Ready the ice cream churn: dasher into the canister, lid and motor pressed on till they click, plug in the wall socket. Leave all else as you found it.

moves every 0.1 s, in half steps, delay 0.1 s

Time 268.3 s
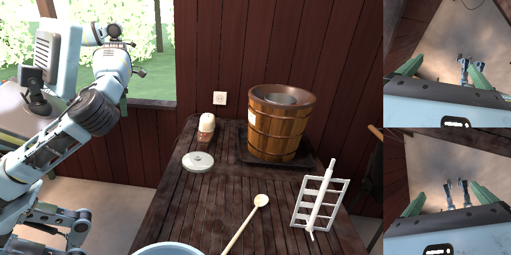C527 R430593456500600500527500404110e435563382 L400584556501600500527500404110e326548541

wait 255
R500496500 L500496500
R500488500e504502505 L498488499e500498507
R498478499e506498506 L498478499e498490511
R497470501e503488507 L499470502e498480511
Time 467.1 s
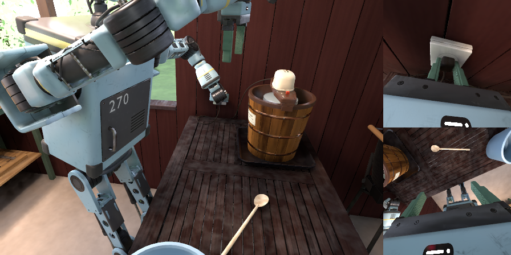C527 R525533408500600501462501408110e475511360 L541638600515545588599501483029e489553572

L505502534504498498500
hold
hold
hold
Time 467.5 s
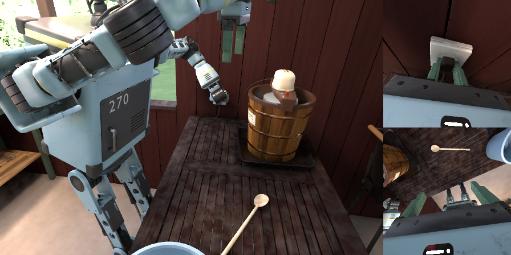C527 R525533408500600501462501408110e475511360 L541638600515545588599501483029e489553572

L503502525
L500502514
L500502504
L498502496
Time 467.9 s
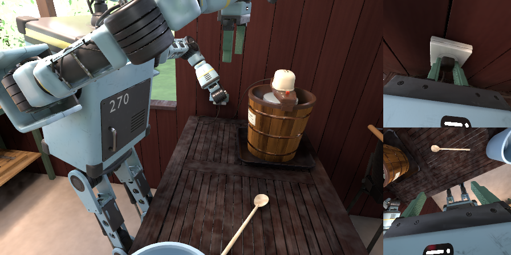C527 R525533409500600501462500408110e475511361 L541638600515545588599500483029e489553572

L497502493
hold
hold
hold
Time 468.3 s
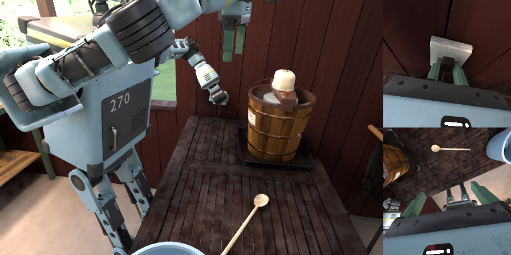C527 R525533410500600500462500408110e475511360 L541638600515544589599500483029e489553572

hold
hold
hold
hold
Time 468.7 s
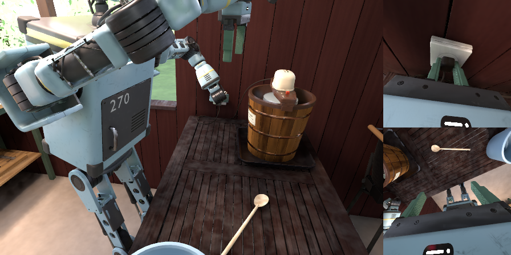C527 R525533409500600500462500408110e475511360 L541638600515544589599500483029e489553572

hold
hold
hold
L500500500500500500500
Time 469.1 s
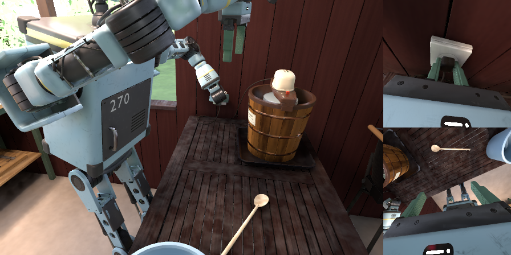C527 R525533409500600500462500408110e475511360 L541638600515544589599500483029e489553572

hold
hold
hold
L500500500500500500517
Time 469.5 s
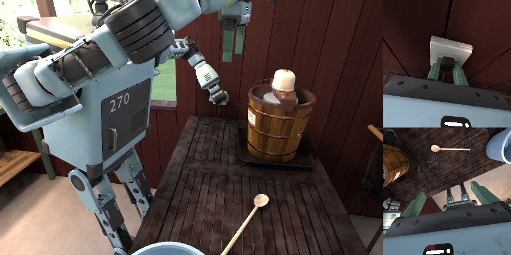C527 R525533409500600500462500408110e475511360 L541638600515544589599500483029e489553571

hold
hold
hold
hold
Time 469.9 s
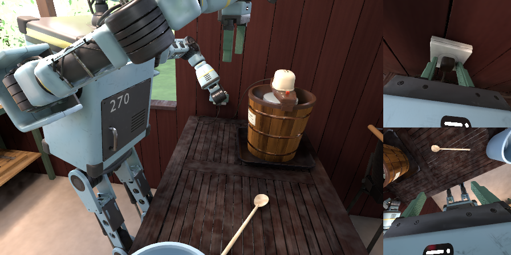C527 R525533409500600500462500408110e475511360 L541638600515544589599500483046e489553572

hold
L495494478
L493490455500498500505
L491482437
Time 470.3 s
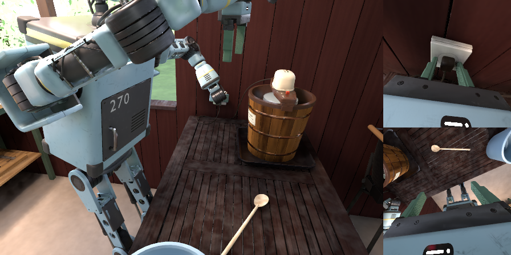C527 R525533409500600500462500408110e475511360 L540637598515544589599500483046e489553572

L490478427500500500514
L489478424
L489482431502500501506
L492486445
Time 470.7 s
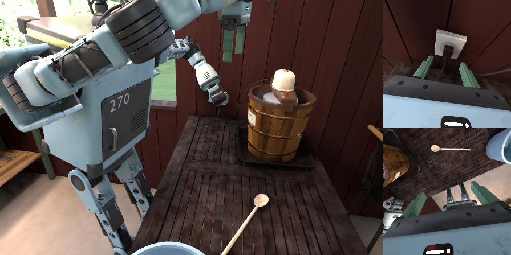C527 R525533409500600500462500408110e475511360 L538632581515544589599500484070e492553570

L494490461
L497494479
hold
hold
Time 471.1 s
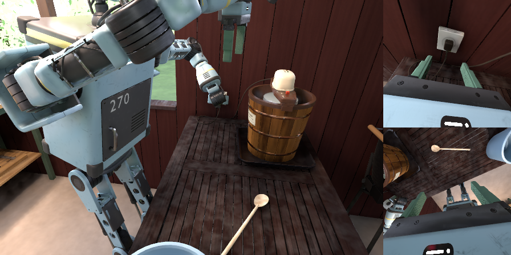C527 R525533409500600500462500408110e475511360 L537630574514543589599501484070e493554569

hold
hold
hold
hold
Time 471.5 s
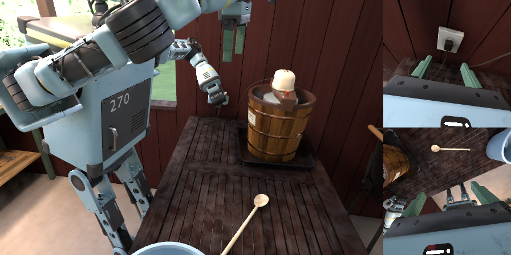C527 R525533409500600500462500408110e475511360 L537631574514543589599501484070e493554569

hold
hold
hold
hold
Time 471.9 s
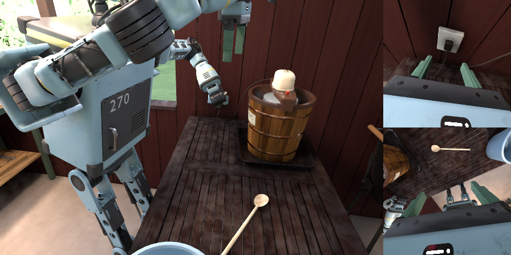C527 R525533409500600500462500408110e475511360 L537631574514543589599501484070e493554569

hold
hold
hold
hold
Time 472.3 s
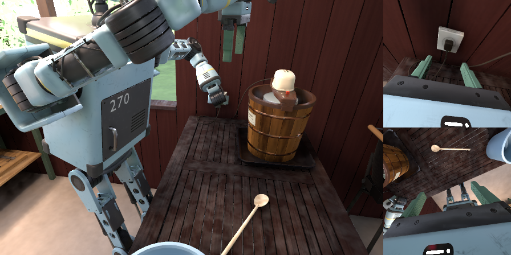C527 R525533409500600500462500408110e475511360 L537631574514543589599501484070e493554569

hold
hold
hold
hold
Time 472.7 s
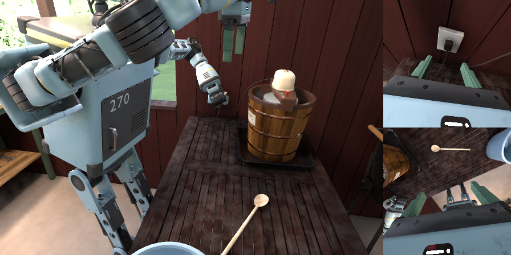C527 R525533409500600500462500408110e475511360 L537631574514543589599501484070e493554569

hold
hold
hold
hold
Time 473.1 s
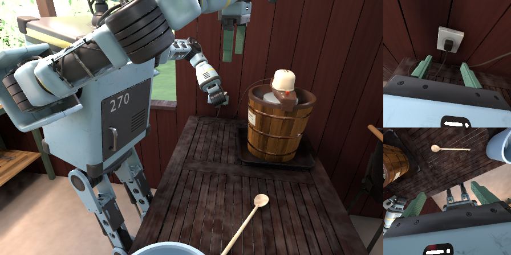C527 R525533409500600500462500408110e475511360 L537631574514543589599501484070e493554569

hold
hold
hold
hold
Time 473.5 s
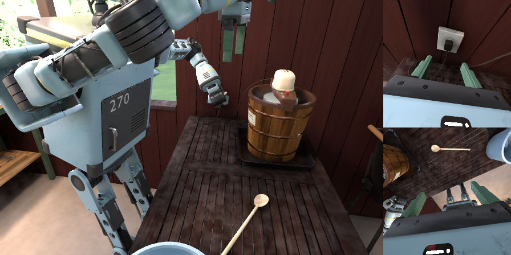C527 R525533409500600500462500408110e475511360 L537631574514543589599501484070e493554569

hold
hold
hold
hold
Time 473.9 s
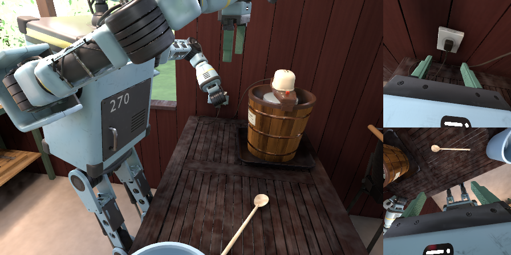C527 R525533409500600500462500408110e475511360 L537631574514543589599501484070e493554569

hold
hold
hold
hold
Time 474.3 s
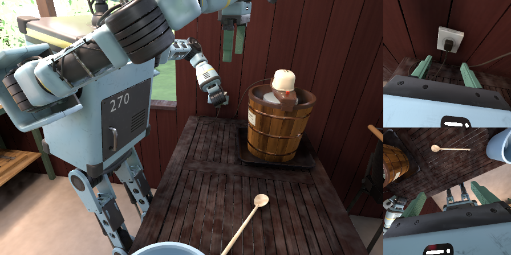C527 R525533409500600500462500408110e475511360 L537631574514543589599501484070e493554569

hold
hold
hold
hold
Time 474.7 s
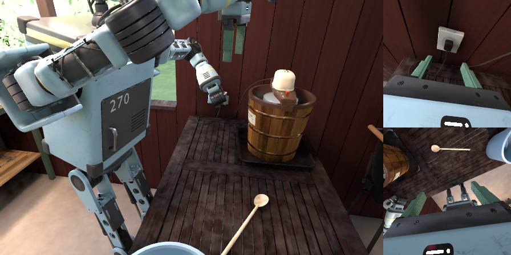C527 R525533409500600500462500408110e475511360 L537631574514543589599501484070e493554569

hold
hold
hold
hold
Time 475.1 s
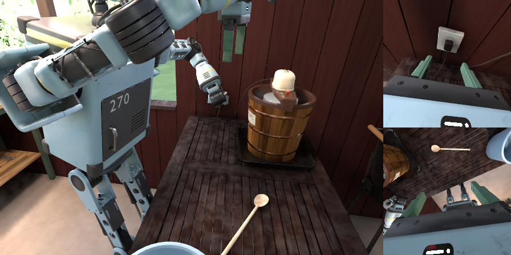C527 R525533409500600500462500408110e475511360 L537631574514543589599501484070e493554569

hold
hold
hold
hold
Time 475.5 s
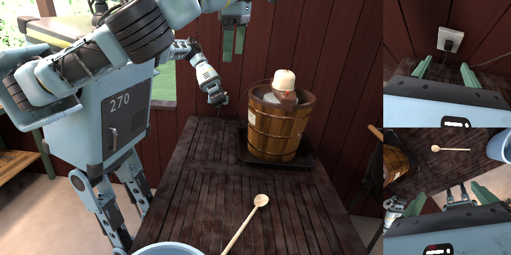C527 R525533409500600500462500408110e475511360 L537631574514543589599501484070e493554569

hold
hold
hold
hold
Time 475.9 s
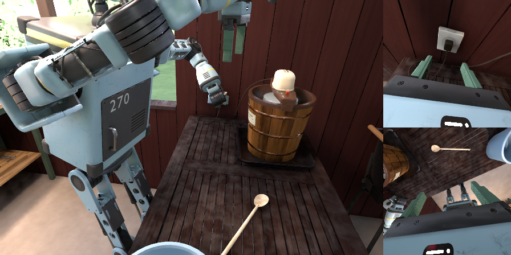C527 R525533409500600500462500408110e475511360 L537631574514543589599501484070e493554569

hold
hold
hold
hold
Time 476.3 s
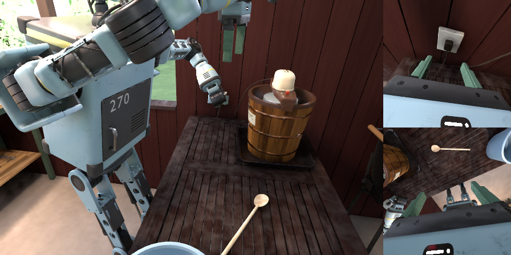C527 R525533409500600500462500408110e475511360 L537631574514543589599501484070e493554569

hold
hold
hold
hold
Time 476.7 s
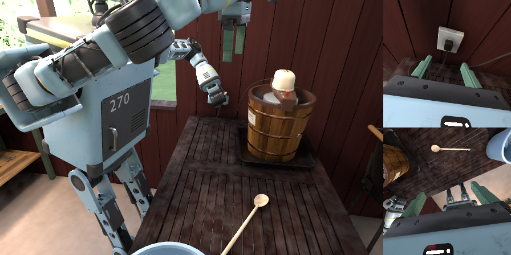C527 R525533409500600500462500408110e475511360 L537631574514543589599501484070e493554569

hold
hold
hold
hold
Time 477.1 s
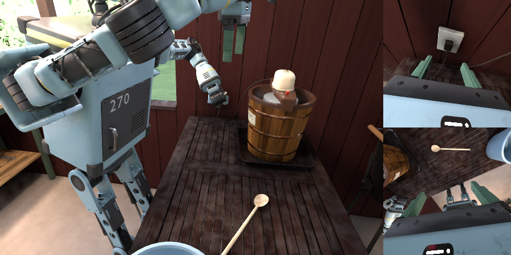C527 R525533409500600500462500408110e475511360 L537631574514543589599501484070e493554569

hold
hold
hold
hold
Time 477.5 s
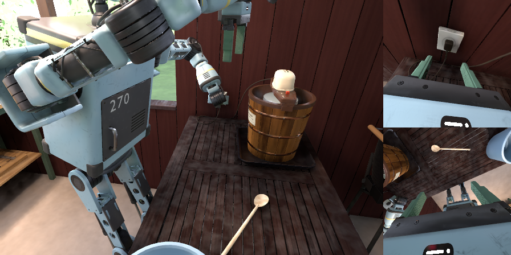C527 R525533409500600500462500408110e475511360 L537631574514543589599501484070e493554569

hold
hold
hold
hold
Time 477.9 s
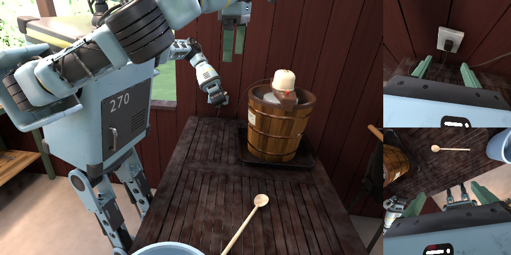C527 R525533409500600500462500408110e475511360 L537631574514543589599501484070e493554569

done
